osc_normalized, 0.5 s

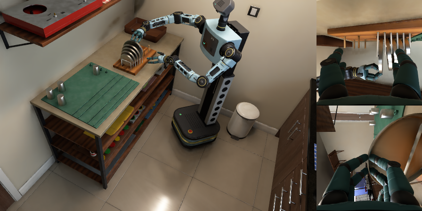R 612 -359 1064, 71 68 -18, -14 -12 -98, 0, tips 19 -9 131, 19 7 131, -19 7 131, -19 -8 131. L 470 -227 963, 42 -82 -38, 89 46 -1, 112, tips 19 66 131, 19 -66 131, -19 -66 131, -19 66 131. Base. Camera 1136 1332 2128, -31 -63 -72, -93 35 10

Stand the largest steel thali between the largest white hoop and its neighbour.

[0.000, 0.000, 0.000, 0.000, 0.000, 0.000, 0.71, 0.000, -0.059, 0.004, -0.003, 0.071, 0.005, -0.003, 0.069, 0.006, -0.003, -0.066, 0.005, 0.000, 0.000, 0.000, 0.000, 0.000, 0.000, -1.00, 0.000, 0.000, 0.000, 0.000, 0.000, 0.000, 0.000, 0.000, 0.000, 0.000, 0.000, 0.000, 0.000, 0.000, 0.000]
